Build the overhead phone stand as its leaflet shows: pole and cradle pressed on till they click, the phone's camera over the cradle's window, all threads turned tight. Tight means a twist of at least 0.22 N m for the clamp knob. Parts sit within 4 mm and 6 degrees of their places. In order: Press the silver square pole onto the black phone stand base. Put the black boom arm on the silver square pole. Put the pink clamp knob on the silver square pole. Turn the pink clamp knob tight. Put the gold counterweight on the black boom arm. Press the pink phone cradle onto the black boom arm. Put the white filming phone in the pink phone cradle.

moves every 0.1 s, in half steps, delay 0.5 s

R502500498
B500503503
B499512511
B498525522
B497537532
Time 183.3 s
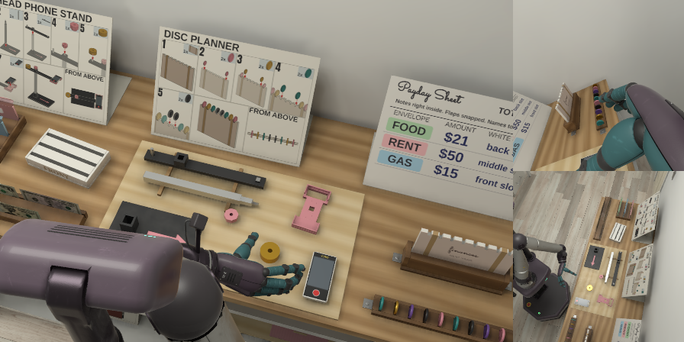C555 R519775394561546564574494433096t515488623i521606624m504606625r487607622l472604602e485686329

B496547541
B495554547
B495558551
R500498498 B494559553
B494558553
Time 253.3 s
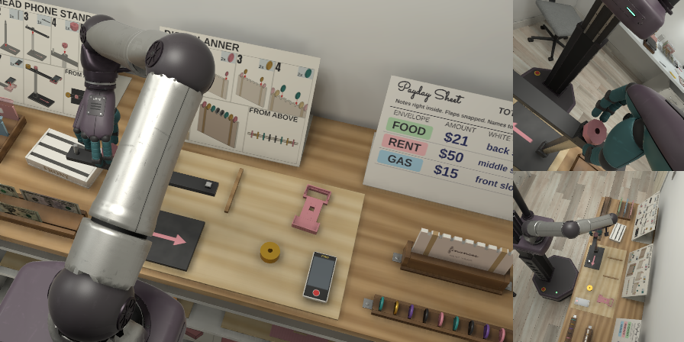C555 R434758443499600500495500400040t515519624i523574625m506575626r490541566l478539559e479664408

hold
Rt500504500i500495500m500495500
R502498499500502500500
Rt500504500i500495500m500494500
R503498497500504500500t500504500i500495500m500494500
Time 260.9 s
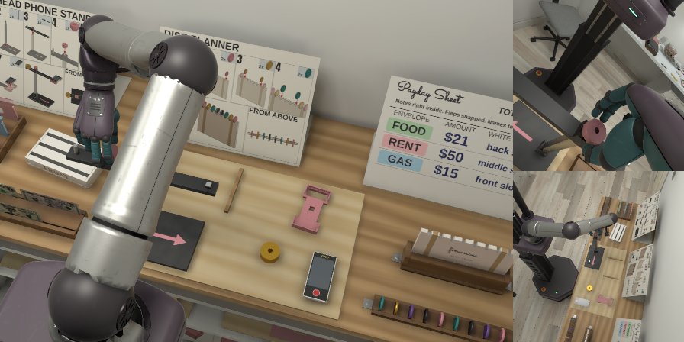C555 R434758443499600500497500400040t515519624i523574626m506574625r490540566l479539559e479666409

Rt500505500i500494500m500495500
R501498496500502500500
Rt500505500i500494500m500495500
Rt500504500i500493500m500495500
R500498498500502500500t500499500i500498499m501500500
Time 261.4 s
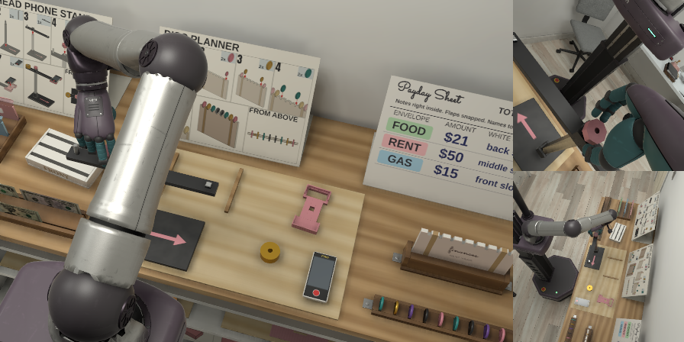C555 R434758443500600499515500401040t515519624i523574626m506574625r490540566l479539559e476666410

R502498499500508500500t501508498i500495498m500497498r500500499
R502498499500532500500t501517495i499492497m500493497r500500497l500500498
R502498499500562500500t502523493i498488497m499489496l501500497
R502498499500596500500i498488497r500500497
R503498497500620500500t503521494r500500497l501501497
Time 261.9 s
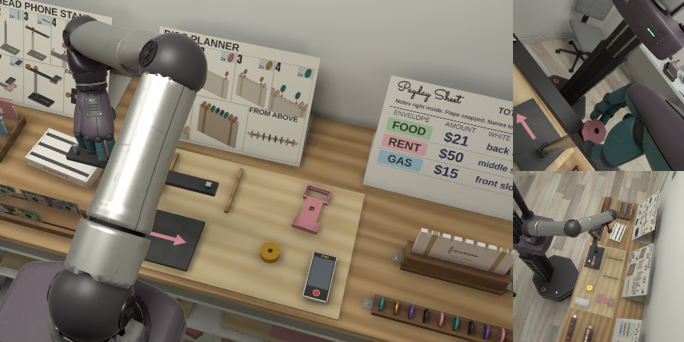C555 R434758443500600499514499401030t515523625i524568626m506569626r490540566l479539559e476666410

R503498497500634500500i498487496r500500497
R502498499500640500500r500500497l500500498
R502498499500642500500r500500497l500500498
R502498499500644500500
R504498499500644500500
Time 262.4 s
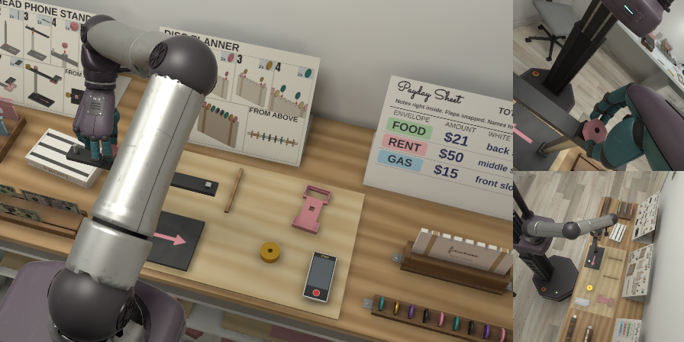C555 R434758443500600499468499405027t515526624i524567625m506568625r490540562l479539556e483665407

R504498499502646500500i498488497r500501498l500501498
R504498499502646500500
R505498497502644500500
R505498497500644500500r499501499l500501499
R505498497500644498500
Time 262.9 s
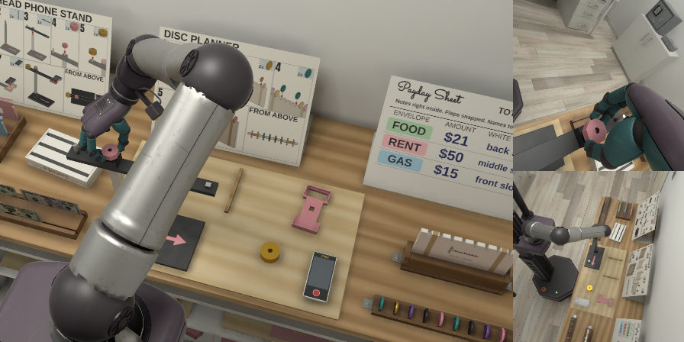C555 R433758443500600499406500465027t515525624i524567625m505568625r490540559l479540553e493657396

R505498497500644498500
R505498497503642497500r500502499l500501500e355438493
R505498497503640497500
R507496498501638496500e361474511
R507496498501640496500
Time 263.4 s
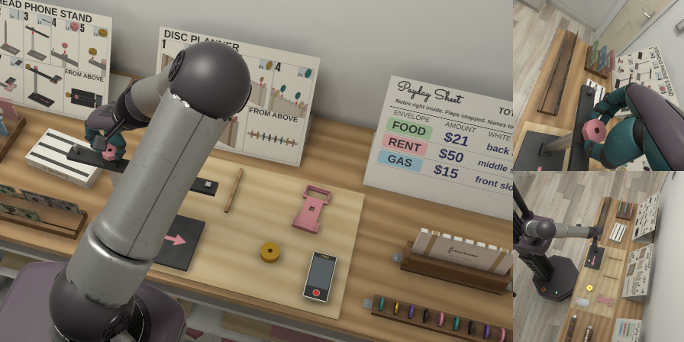C555 R433758443499600498421500562027t515525624i524567626m505568625r490541556l478541551e491642381

R505498495499642498500
R504498493499642498500
R504498493497642497500
R502498492497642497500
R499498494496640499500m500494498
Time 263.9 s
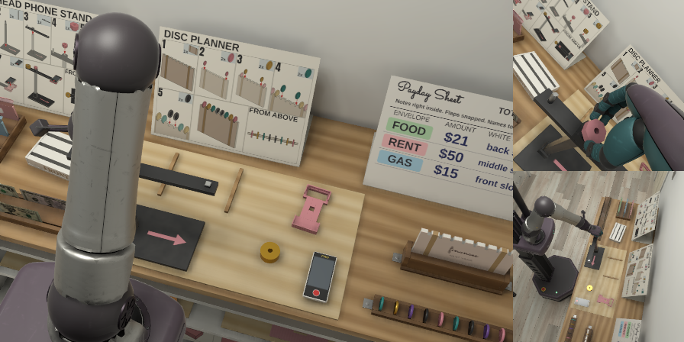C555 R433758443498600500509500600027t515525624i524567625m505567625r490543556l478542551e465631380

R499498496496628499500t506523493
R499498496496610499500t509523493
R499498496498576500500
R499498496498542500500t513522494
R500498498
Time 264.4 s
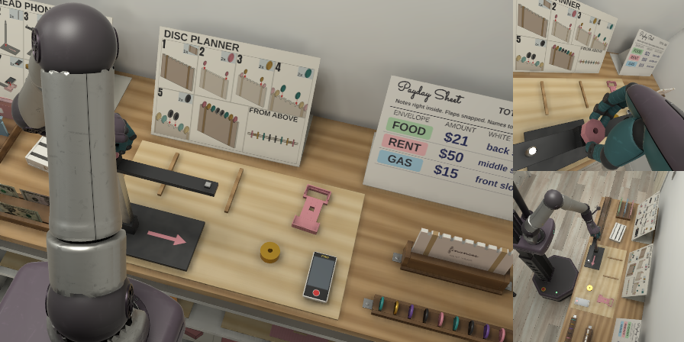C555 R434758443499600501589500545026t511524624i524565625m506565624r490543556l478542551e451636389

Rt515522494
hold
Rt517523493i497489496
hold
hold
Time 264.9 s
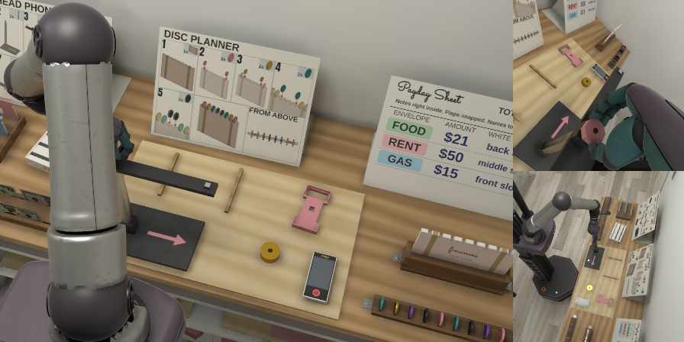C555 R434758443500600500599500487025t508525623i524565625m506566624r490543556l478542551e448643398

Rt510513498i498494499m500496499
R502498500501496502500t500501500i500499500m500499500
R502498500501480502500t499498500i500502500m500502500
R500500500500462502500t500496500i500504500m500504500
R500500500500440500500t502494500i500508500m500508500r500499502l500499501
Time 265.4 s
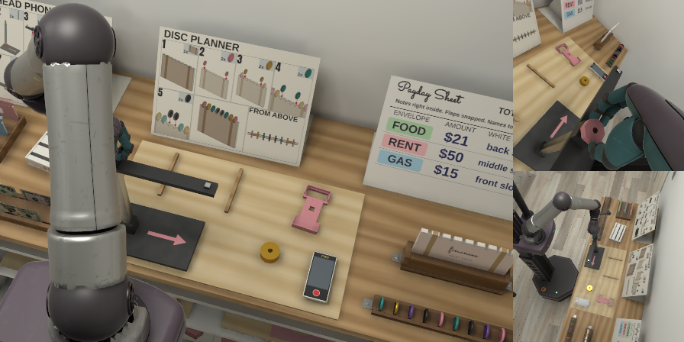C555 R434758442500600499599499486025t509525624i525566625m506566624r490543556l478542551e447644398

R500500500500426500500t505495500i499507500r500498504l501498503
R500500498502426500500t505498501l501498506
R500500498500434500500r500499506l500499503
R500498498500456500500t502501500
R500498498500476500500t502501500m500500501r500500504l500500502
Rr500500502
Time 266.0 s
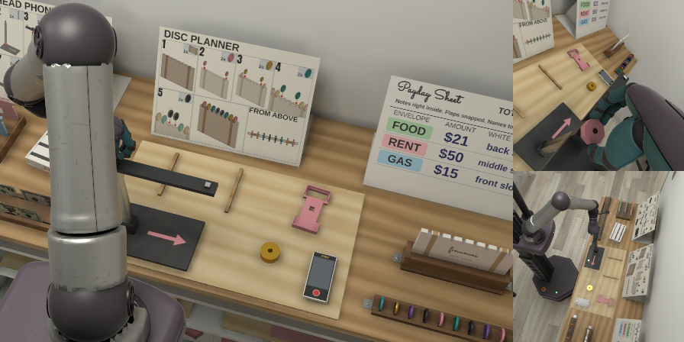C555 R434758443500600499600500503034t509521624i525570625m506570625r490543556l478542551e448642396

Rr500500502
R501498496l500500502
Rr500500502
Rt500505500i500495500m500494500l501499502
hold
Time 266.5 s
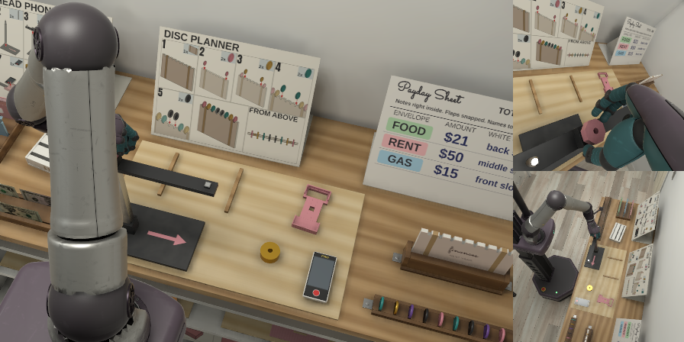C555 R434758443500600499590500543041t514519624i524575625m506574625r490541563l478540556e450638392

R500500498500502500500t500505500i500495500m500494500
Rt500505500i500495500m500494500
R502498499500504500500t500499500i500495500m500499500
Rt500502500i500499500m500498499
R501500496500518502500t501514497i499495499m500494497r500500498l500500499
R501500496500540500500t502526492i498491497m500488495r500500497l500500497
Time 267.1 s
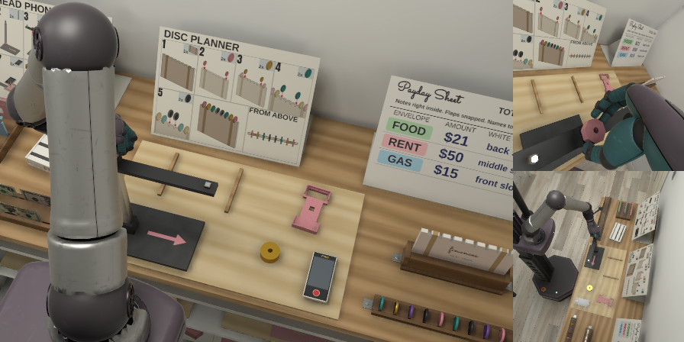C555 R434758443500600499590500544033t515522624i524571625m506570626r490541566l479539560e450637391

R501498496500562500500t503528491i498488496m500487495l501500497
R502498499500574500500t504528491i498486496m500486495r500500497
R503498497500566500500t507530490i498485496m499484494r500500497l501501497
R503498497500544500500t510531489i498486496m499483494
Rt514531489r500500497l500500498
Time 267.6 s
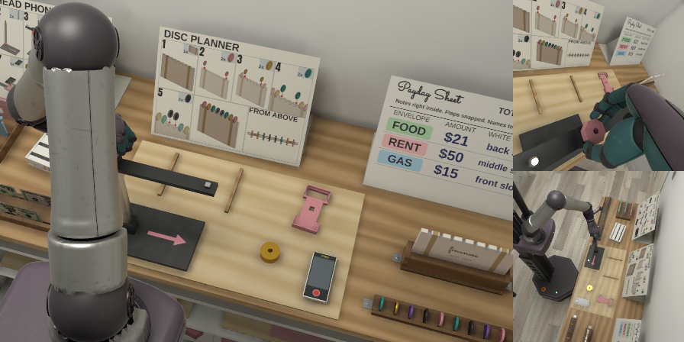C555 R434758443500600499591500540029t515523625i524568626m506567625r490541566l479539560e450638392

Rr500500497l500500498
Rt517531489m498483493l500500498
Rt517531488r500501497l500501498
Rt518531488
hold
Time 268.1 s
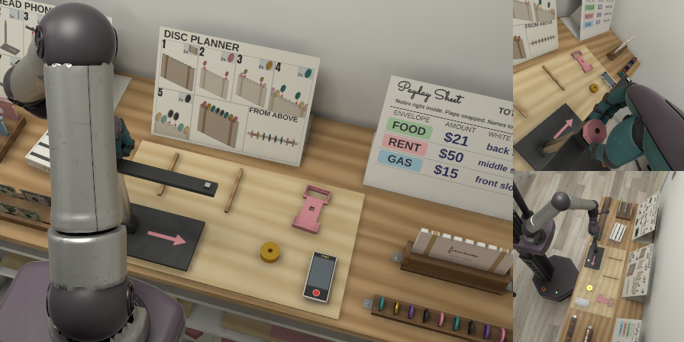C555 R434759443500600500600500500024t507526624i524565625m506567625r490541561l479540555e448642397

Rt514524493i497490497m500488495
Rt505508499i499496499m500496499
Rt500499500i500501500m500501500r500500501
R503498497500500500500t500497500i500503500m500503500
Rt500496500i500505500m500505500
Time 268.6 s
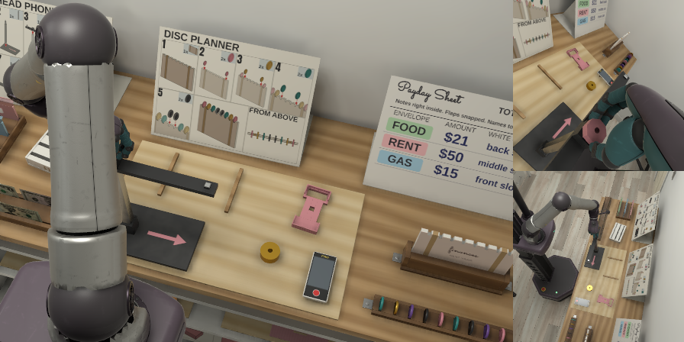C555 R433759443500600499600500497024t508527623i525565625m505566625r490541557l479540552e448643398

Rt505490500i500512500m500511500r500499503l500498502
R500496498t507491500i499509500m501508500r500498503l500499505
R500482498t506495500r500499506
R501466496t504500500l500500503
R505458495498494500500l500500502
R512458495496486499500r500500502l500500502
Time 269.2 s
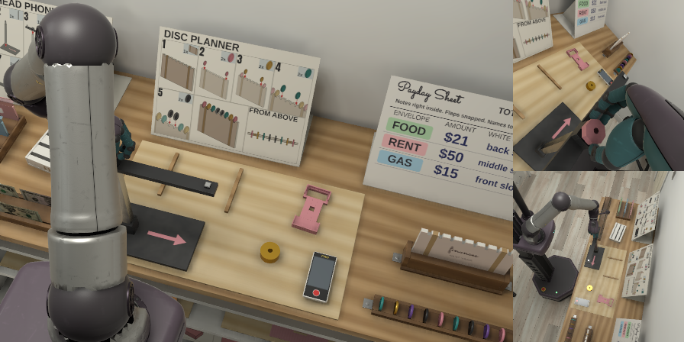C555 R434759443500600499600500497033t507522624i525569625m505570626r490541558l479540552e448643398

R530462489491474496500
R547466483488466491500l501500502
R568474474485460486500
R586482470483458484500
R599490465484456482500
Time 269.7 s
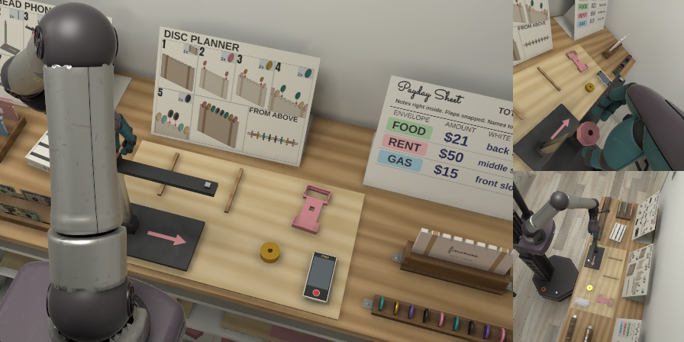C555 R434754443500600499600500499046t515516624i524577625m506577626r491540564l478539558e449641395

R610498463484456480500
R617506461486456480500
R619512461486456480500
R621520462488456483500
R620526464488456483500
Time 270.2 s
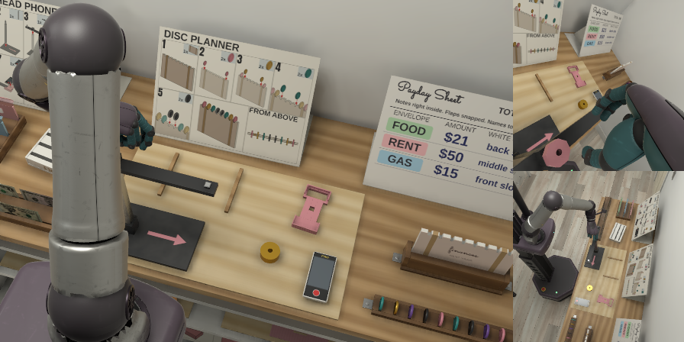C555 R446748439509599490597493524046t515516624i524577625m506577626r491540566l479539560e453635388

R618532465488456483500
R615538467488456483500
R609546469487454485500
R601552473489454485500
R592558477489454487500
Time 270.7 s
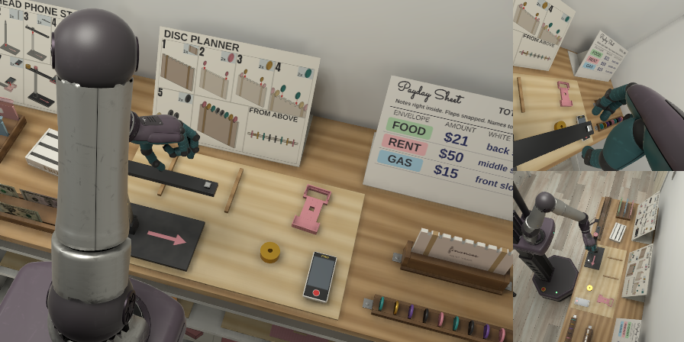C555 R470750432526596486583485554046t515516624i524577625m506577626r491540566l479539560e459630380

R585562480489454487500
R576568484489454487500
R569570488489454487500
R558574492489454487500
R551578494489454487500
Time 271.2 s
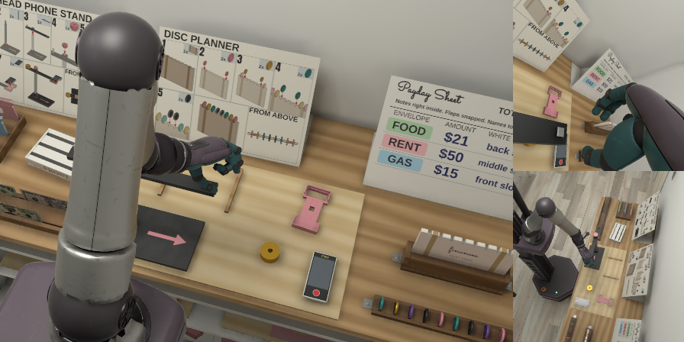C555 R494759426541590489559483579046t515516624i524577625m506577626r491540566l479539560e466632381

R542582496489452487500
R538584497489452487500
R531586499491452485500e570592534
R525588500492454484500e564598534
R518592500494454484500
